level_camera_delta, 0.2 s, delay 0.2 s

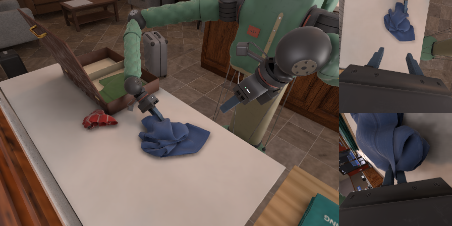R -35 701 731, 63 65 -42, -54 76 36, 9. L 177 350 430, -34 88 35, 76 4 64, 61. Base. Camera 736, 1 67 74, 100 -1 0

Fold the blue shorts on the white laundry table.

R500496499500500501497 L500500500
